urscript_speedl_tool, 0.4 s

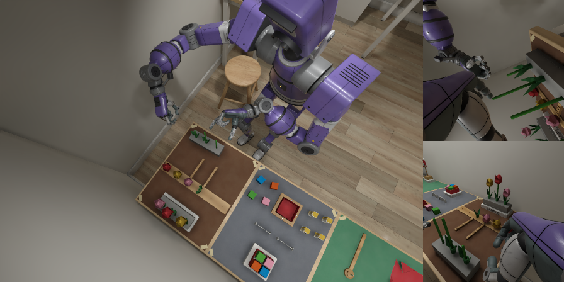R -191 831 395, 49 87 -11, -23 0 -97, 9, tips 18 30 107, 18 64 108, 7 43 74, -10 40 66. L 10 825 320, -51 18 -84, 86 11 -50, 58, tips 16 4 125, 15 -95 126, 7 -44 74, -10 -40 66. Base. Camera 998, -4 95 32, 100 4 0

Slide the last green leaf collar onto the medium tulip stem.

speedl(in_tool([0.000, 0.000, 0.000, 0.00, 0.00, 0.00]), a=5) # right
rq_move(232) # right
set_thumb([0.000, 0.000, 0.000]) # right
set_index([0.000, 0.000, 0.000]) # right
set_middle([0.000, 0.000, 0.000]) # right
set_ring([0.000, 0.000, 0.000]) # right
speedl(in_tool([0.008, 0.039, 0.037, 0.01, -0.03, -0.72]), a=5) # left
rq_move(167) # left
set_thumb([0.000, -0.022, 0.001]) # left
set_index([0.000, 0.023, 0.000]) # left
set_middle([0.000, 0.000, 0.000]) # left
set_ring([0.000, 0.000, 0.000]) # left
set_base([0.000, 0.000, 0.000])
